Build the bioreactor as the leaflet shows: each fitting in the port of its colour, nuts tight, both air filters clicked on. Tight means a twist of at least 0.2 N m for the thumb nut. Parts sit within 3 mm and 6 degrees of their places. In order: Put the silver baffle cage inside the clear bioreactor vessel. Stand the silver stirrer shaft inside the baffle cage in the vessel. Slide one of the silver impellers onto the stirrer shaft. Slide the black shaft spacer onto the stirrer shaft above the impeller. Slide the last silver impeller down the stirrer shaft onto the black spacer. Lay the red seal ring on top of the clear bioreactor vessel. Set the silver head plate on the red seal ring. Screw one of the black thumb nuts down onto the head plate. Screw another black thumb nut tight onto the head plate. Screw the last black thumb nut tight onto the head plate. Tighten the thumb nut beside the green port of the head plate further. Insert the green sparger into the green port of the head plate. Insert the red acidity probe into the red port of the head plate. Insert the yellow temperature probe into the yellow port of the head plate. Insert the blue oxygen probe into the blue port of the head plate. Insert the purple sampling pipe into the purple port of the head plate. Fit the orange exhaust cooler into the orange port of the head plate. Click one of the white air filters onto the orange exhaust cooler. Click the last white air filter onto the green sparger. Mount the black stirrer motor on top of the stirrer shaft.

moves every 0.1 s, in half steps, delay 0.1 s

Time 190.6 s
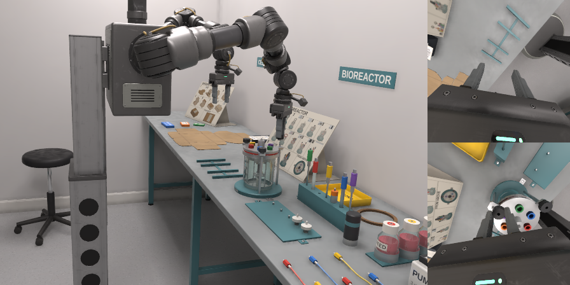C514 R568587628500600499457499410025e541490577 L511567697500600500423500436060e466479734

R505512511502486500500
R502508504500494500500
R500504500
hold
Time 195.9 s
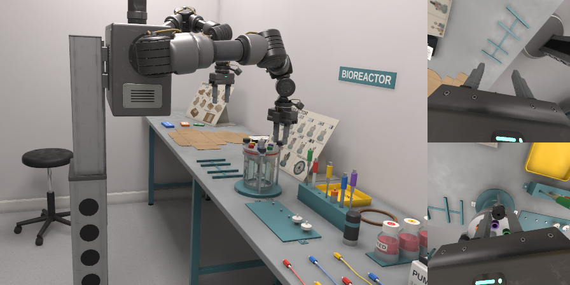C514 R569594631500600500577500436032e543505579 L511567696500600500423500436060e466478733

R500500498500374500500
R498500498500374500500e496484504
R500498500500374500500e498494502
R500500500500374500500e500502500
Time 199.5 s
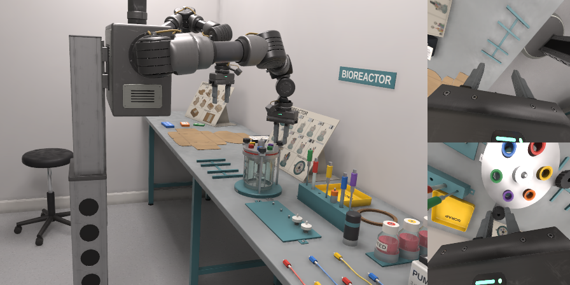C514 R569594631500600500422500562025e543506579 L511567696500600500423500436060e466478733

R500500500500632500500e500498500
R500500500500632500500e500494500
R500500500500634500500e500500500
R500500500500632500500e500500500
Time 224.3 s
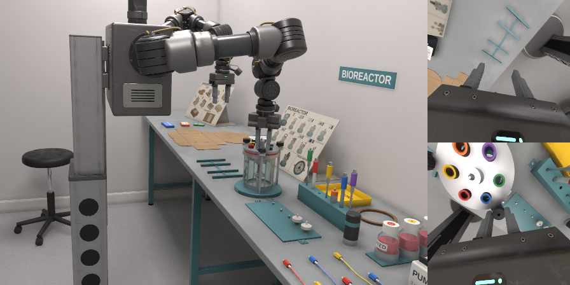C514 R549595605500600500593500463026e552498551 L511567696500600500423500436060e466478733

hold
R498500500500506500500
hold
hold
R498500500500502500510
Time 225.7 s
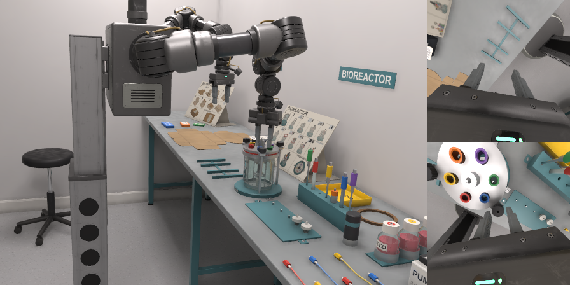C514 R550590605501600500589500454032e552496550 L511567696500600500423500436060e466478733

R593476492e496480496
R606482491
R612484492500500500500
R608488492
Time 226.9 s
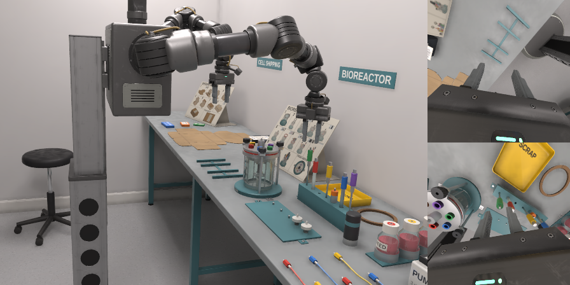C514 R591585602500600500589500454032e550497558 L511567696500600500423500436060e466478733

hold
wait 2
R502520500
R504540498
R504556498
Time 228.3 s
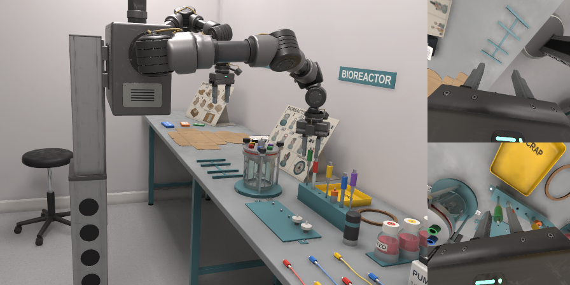C514 R591599602500600500589500454032e551506560 L511567696500600500423500436060e466478733

hold
hold
hold
hold
R500474500
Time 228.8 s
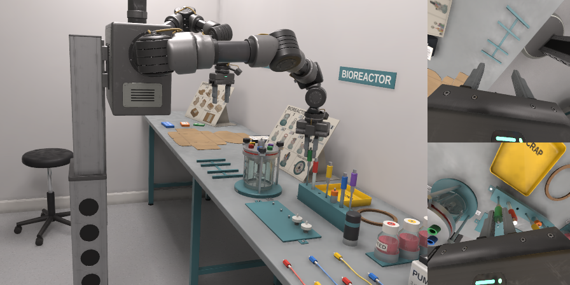C514 R591599602500600500589500454016e551506560 L511567696500600500423500436060e466478733

R500446500
R498408500
R494386501500498500500e489420491
R475374511500490500500e483408490
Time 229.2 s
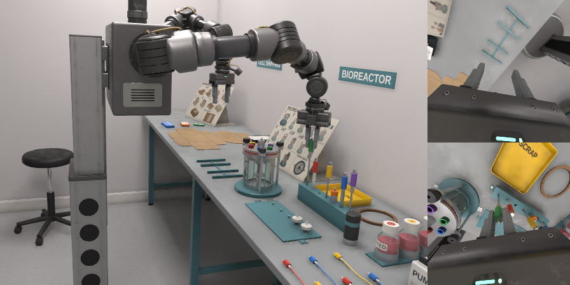C514 R591587602500600500589500454016e551500559 L511567696500600500423500436060e466478733

R453380521500480500500e479410494
R430390533500470502500e475414493
R417400537500464502500e470418499
R407412542500460502500e465420504
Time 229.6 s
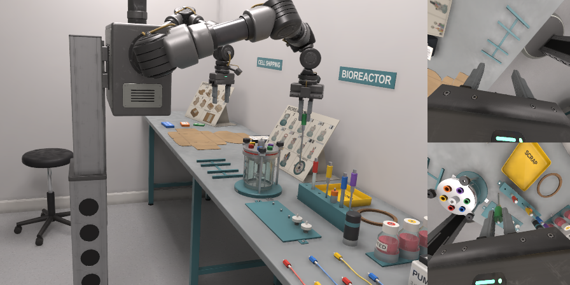C514 R582564606500600500595500468016e547482556 L511567696500600500423500436060e466478733

R403424544500460500500e458422512
R409442542500462500500e462436514
R422464536500466502500
R443490526500476502500
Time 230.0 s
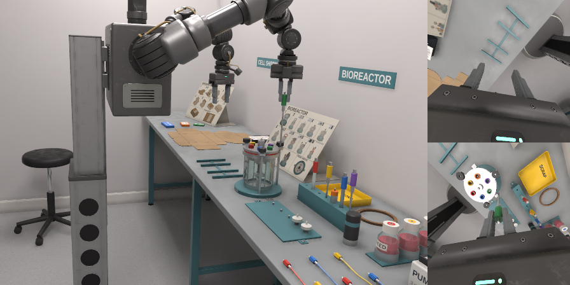C514 R564550615501600500600499493016e540467558 L511567696500600500423500436060e466478733

R464508518500484502500
R483518510
R494516503
R498510500
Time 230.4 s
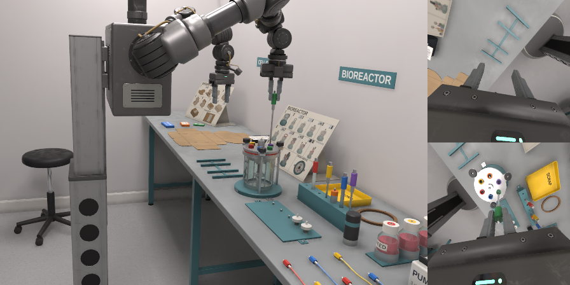C514 R557552618500600500600500503016e538466560 L511567696500600500423500436060e466478733

hold
hold
hold
R500500500500498500500
hold
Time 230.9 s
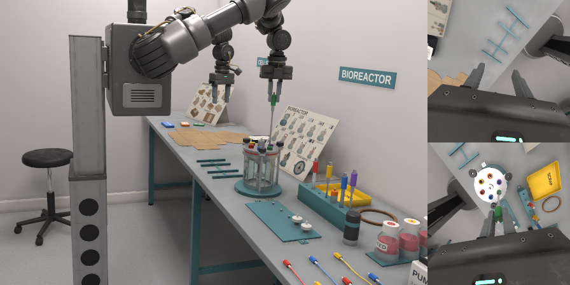C514 R557552618500600500600500503016e539467560 L511567696500600500423500436060e466478733

hold
hold
R502506498
R502512498
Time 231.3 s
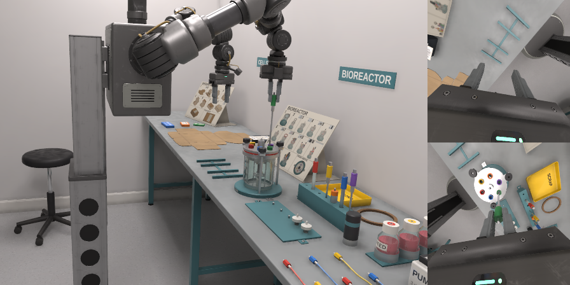C514 R557552618500600500600500504016e539467560 L511567696500600500423500436060e466478733

R502516498
R502514500
R500510500
hold
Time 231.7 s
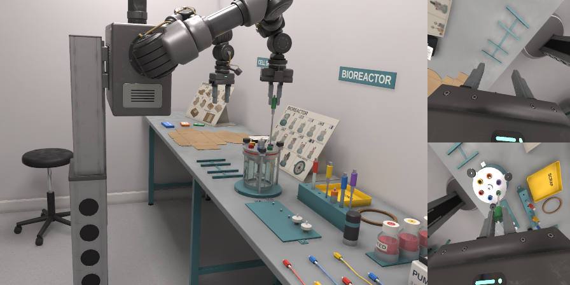C514 R558555618500600500600500504016e540468560 L511567696500600500423500436060e466478733

hold
hold
R500522500
R500546500
R500572500
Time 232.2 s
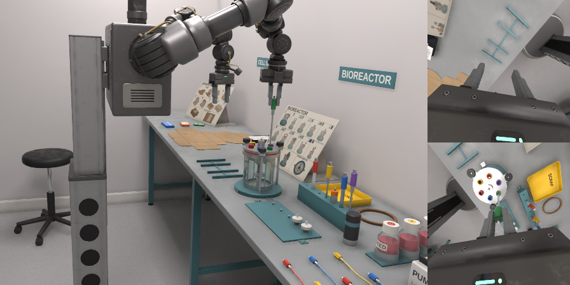C514 R557557618500600500600500504016e540469560 L511567696500600500423500436060e466478733

R502582500e519546508
R500592500
R500590500
R498584500
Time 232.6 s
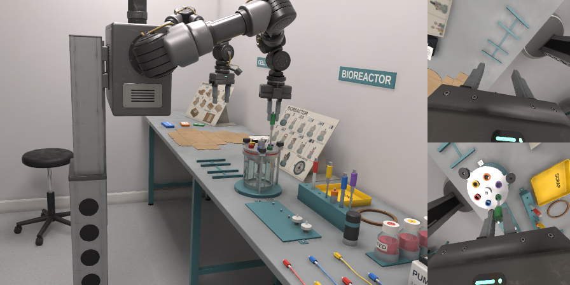C514 R558572618500600500600500504016e544479562 L511567696500600500423500436060e466478733

R498574498
R498554498
R500540500
R500526500
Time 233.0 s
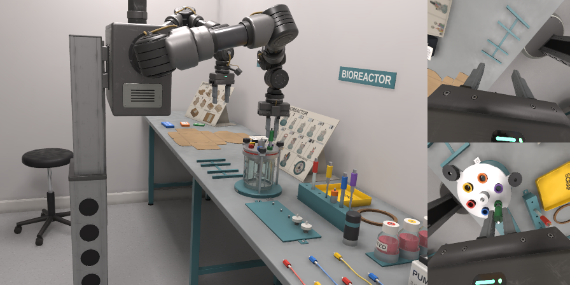C514 R557587618499600500600501504016e547489563 L511567696500600500423500436060e466478733

R500522500
R500512500
hold
hold
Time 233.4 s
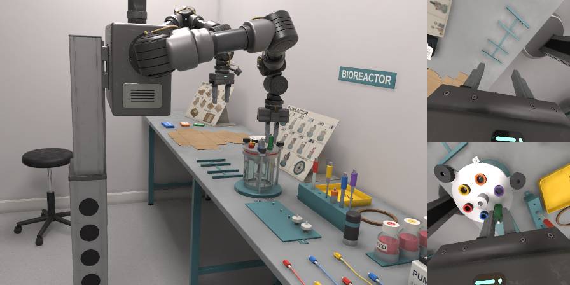C514 R557591618500600500600500504016e548493564 L511567696500600500423500436060e466478733

R500502498500500500511
hold
hold
hold
hold
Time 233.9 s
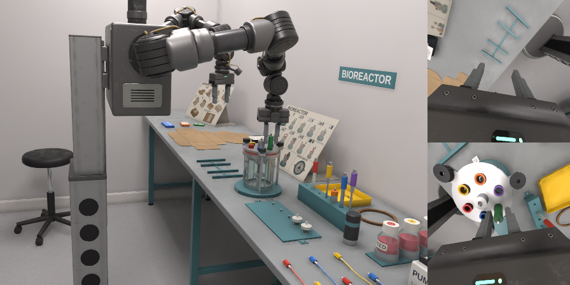C514 R557592618500600500600500504027e548493564 L511567696500600500423500436060e466478733

hold
R500472500
R500446500e490458495
R504430498500502498500e489446489
R511438491500506500500e492456485
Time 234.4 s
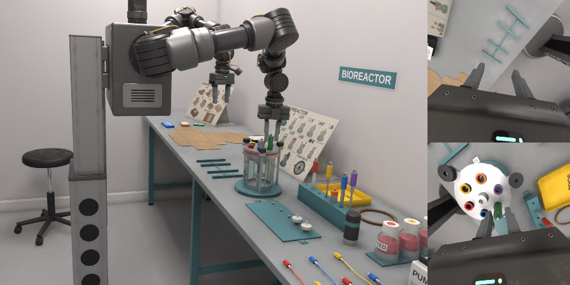C514 R558587618500600500600500504027e547489563 L511567696500600500423500436060e466478733

R537462474500516500500
R563490455500526500503
R585514441500534500500
R594526434500536500500
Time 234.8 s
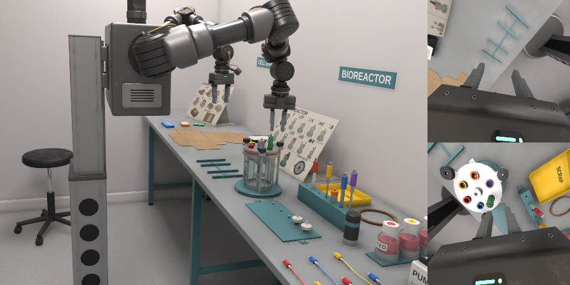C514 R564579614500600500600500494028e547484559 L510567697500600500423500436060e466478733

R596534432500538500500
R592536436500536500500
R581536442500534500500
R572534452500530498500
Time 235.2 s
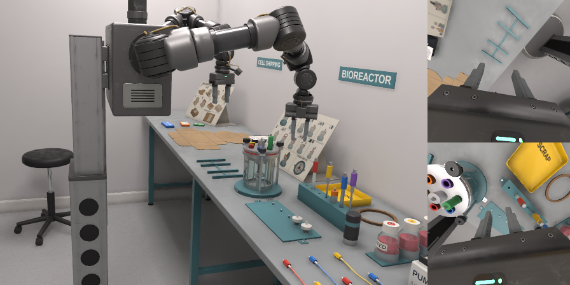C514 R582585601500600500595500470030e551491552 L511567696500600500423500436060e466478733

R552528463500522498500
R535522476500514498500
R520518484500508500500
R513512491
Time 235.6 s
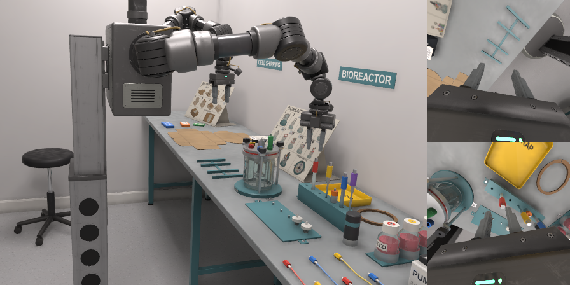C514 R593591593500600500589500455030e552498551 L511567696500600500423500436060e466478733

R506506497
hold
hold
R498500500
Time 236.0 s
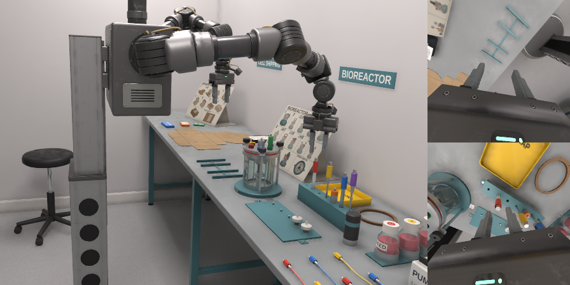C514 R595592592500600500589500454030e553500551 L511567696500600500423500436060e466478733

hold
hold
hold
R498520502
R498540502
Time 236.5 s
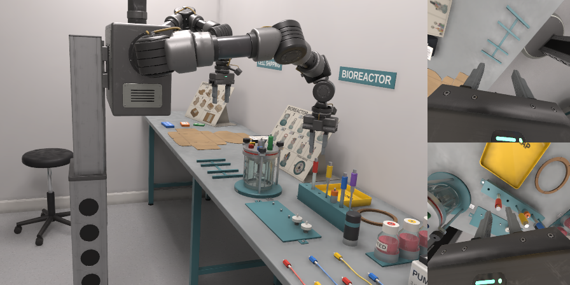C514 R595593592500600500589500454030e553500551 L511567696500600500423500436060e466478733

R498556500
R500554500
R500546500
R500532500
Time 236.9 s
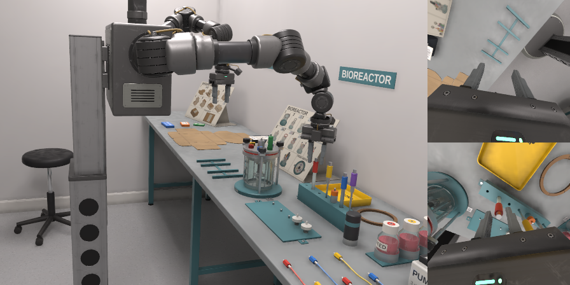C514 R594603592500600500589501454030e553506552 L511567696500600500423500436060e466478733

R500518500
hold
hold
R500498500500502500478
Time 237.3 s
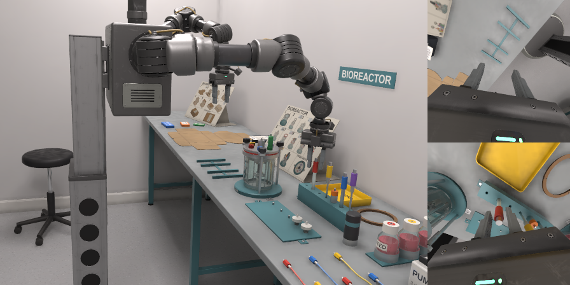C514 R594606592500600500589500454030e553510553 L511567696500600500423500436060e466478733

hold
hold
hold
hold
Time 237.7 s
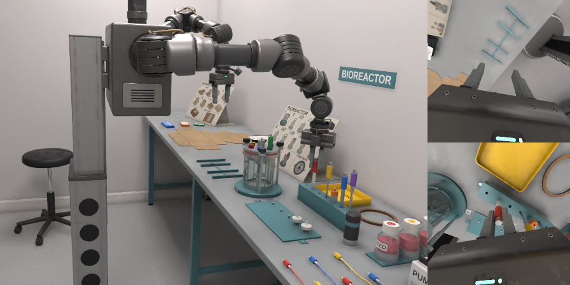C514 R594606592500600500588500453016e553510553 L511567696500600500423500436060e466478733

hold
R500474500
R500444500
R498406500
R494382501
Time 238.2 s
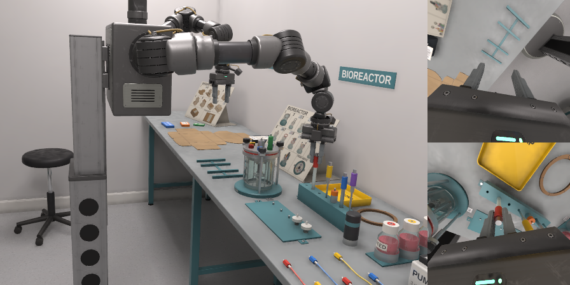C514 R595599592500600500588500453016e553506552 L511567696500600500423500436060e466478733

R481368508
R464370518
R444380530e479414494
R431386539e470408501
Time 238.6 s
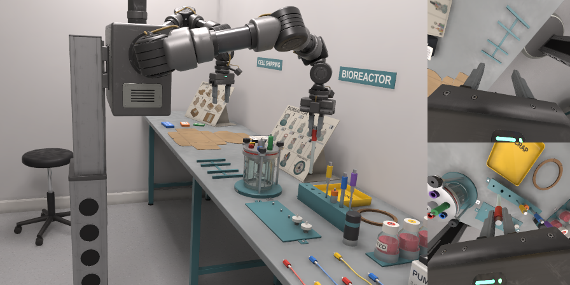C514 R590575594500600501588500453016e551491549 L511567696500600500423500436060e466478733

R417396543e465408506
R408406548e460412512
R402418552e460422520
R397428555e461436522
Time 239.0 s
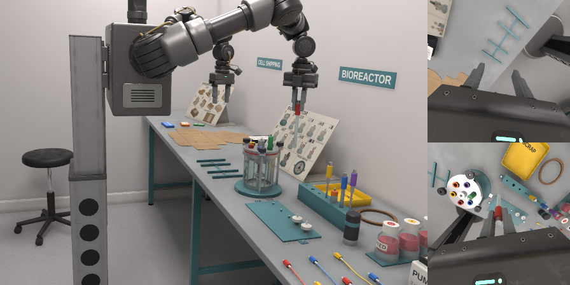C514 R574555603500600500588500453016e545473549 L511567696500600500423500436060e466478733

R389444560e461446528
R387460562e460452534
R393490559e472474539
R406516550
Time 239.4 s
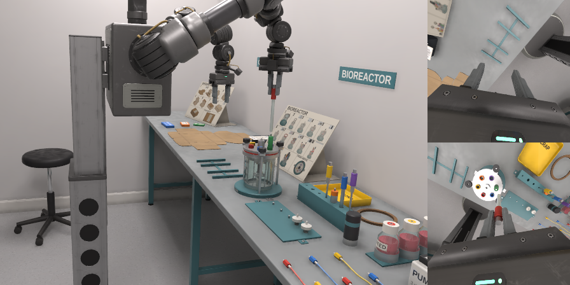C514 R553545614500600500588500453016e537462554 L511567696500600500423500436060e466478733

R429546539
R455560523
R477558512
R489546505
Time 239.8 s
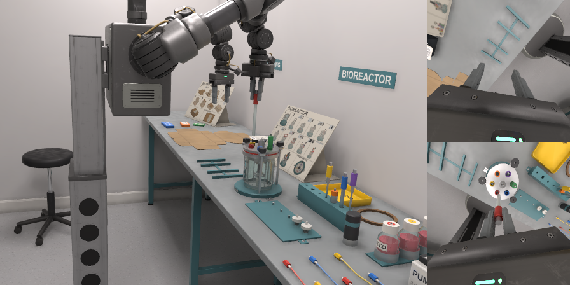C514 R540553621500600500588500453016e537464561 L511567696500600500423500436060e466478733

R496530502
R498520500
hold
hold
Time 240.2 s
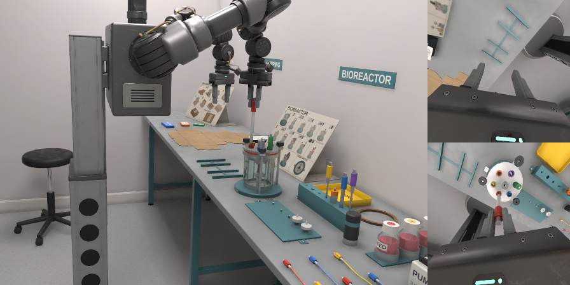C514 R540559622500600500588500453016e539469563 L511567696500600500423500436060e466478733

hold
hold
R500500500
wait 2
R500506500
R500514500
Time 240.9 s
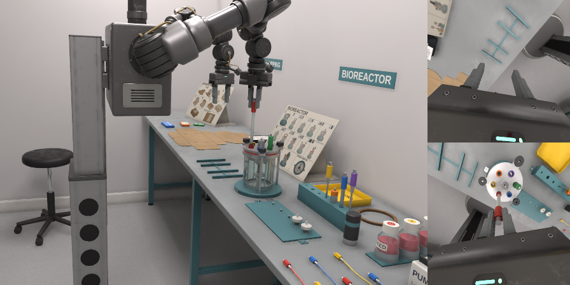C514 R540559622500600500588500453016e539469563 L511567696500600500423500436060e466478733

R500518500
R500514500
R500508500
hold
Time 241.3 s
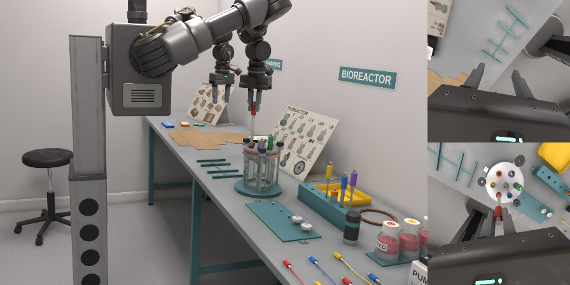C514 R540563622500600500588500453016e540471563 L511567696500600500423500436060e466478733

hold
hold
R500522500e501508506
R500548500
R500576500
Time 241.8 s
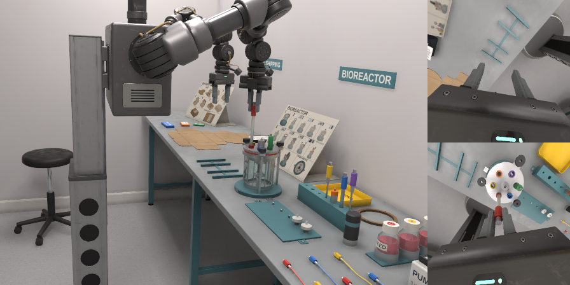C514 R540564622500600500588500453016e540472564 L511567696500600500423500436060e466478733

R500586500
R500588500
R500578498
R500560498e506538515
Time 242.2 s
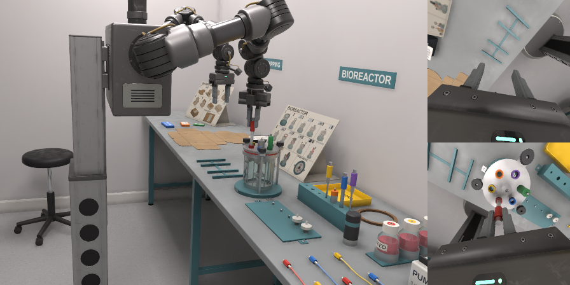C514 R540580622500600500588500453016e544483567 L511567696500600500423500436060e466478733

R500542500
R500528500
R498522500
R500514500
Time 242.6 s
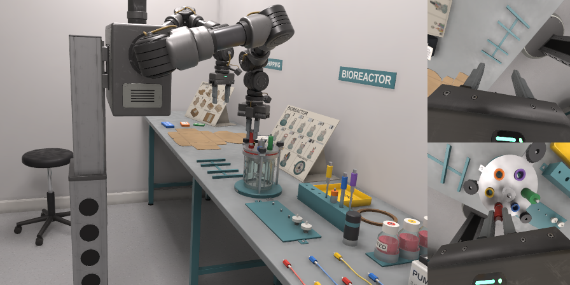C514 R540589622500600500588500453016e545489568 L511567696500600500423500436060e466478733

hold
hold
R500502500500500500511
hold
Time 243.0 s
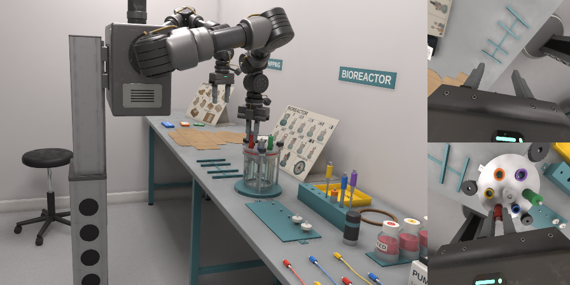C514 R540591622500600500588500453016e545490569 L511567696500600500423500436060e466478733

hold
hold
hold
hold
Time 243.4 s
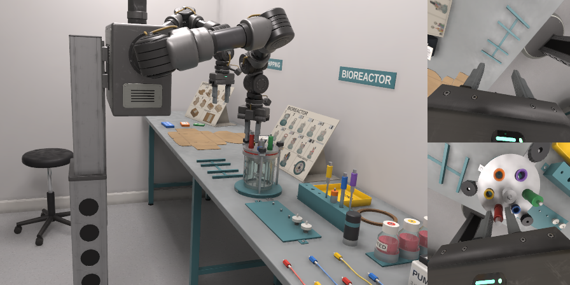C514 R540591622500600500588500453027e545490569 L511567696500600500423500436060e466478733

R498472498
R500446498
R504430496
R513436489
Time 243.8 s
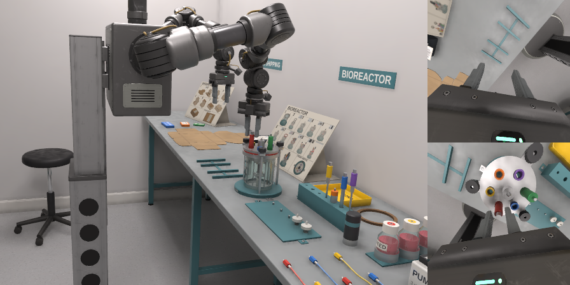C514 R540585622500600500588500453027e545487568 L511567696500600500423500436060e466478733

R538458468
R566484445e512482447
R593502424
R604510417500500500503
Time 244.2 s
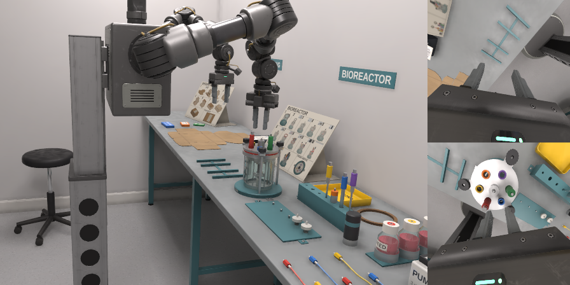C514 R548578615500600500588500453027e545481560 L511567697500600500423500436060e466478733

R608514411
R608518411
R606520413
R608522413
